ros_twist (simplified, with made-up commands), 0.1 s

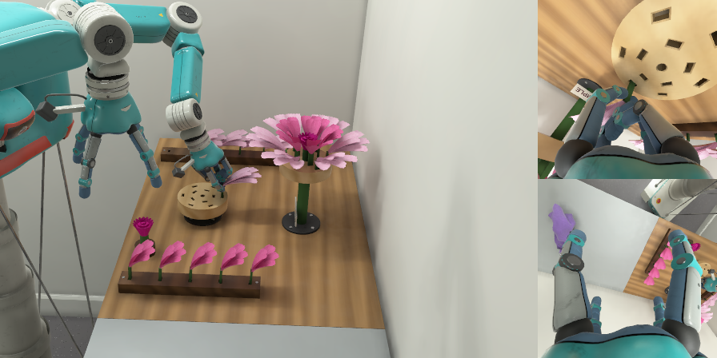R 512 -152 447, 0 0 -100, 0 100 0, 126, tips 0 -73 123, 72 0 123, 0 72 123, -72 0 123. L 400 379 92, 37 18 -91, -82 -39 -41, 0, tips 0 -23 80, 8 0 123, 0 6 96, -9 0 123. Base. Camera 1065 -817 946, -35 78 -52, 90 43 4

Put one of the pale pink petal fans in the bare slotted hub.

right_twist: {linear: {x: 0.000, y: 0.000, z: 0.000}, angular: {x: 0.00, y: 0.00, z: 0.00}}
right_gripper: {position: 0.126}
right_thumb: {thumb_x: 0.000, thumb_y: 0.000, thumb_z: 0.000}
right_index: {index_x: 0.000, index_y: 0.000, index_z: 0.000}
right_middle: {middle_x: 0.000, middle_y: 0.000, middle_z: 0.000}
right_ring: {ring_x: 0.000, ring_y: 0.000, ring_z: 0.000}
left_twist: {linear: {x: -0.001, y: 0.001, z: -0.022}, angular: {x: 0.00, y: 0.00, z: 0.00}}
left_gripper: {position: 0.000}
left_thumb: {thumb_x: 0.000, thumb_y: 0.000, thumb_z: 0.000}
left_index: {index_x: 0.000, index_y: 0.000, index_z: 0.000}
left_middle: {middle_x: 0.000, middle_y: 0.000, middle_z: 0.000}
left_ring: {ring_x: 0.000, ring_y: 0.000, ring_z: 0.000}
cmd_vel: {linear: {x: 0.000, y: 0.000}, angular: {z: 0.00}}
